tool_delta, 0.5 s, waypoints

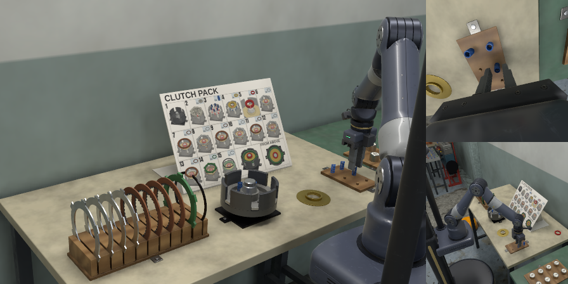R 484 701 1580, 0 100 0, 79 0 61, 26. Base. Camera 749, 2 38 93, 100 -5 0

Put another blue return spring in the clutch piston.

R501500510500500500500
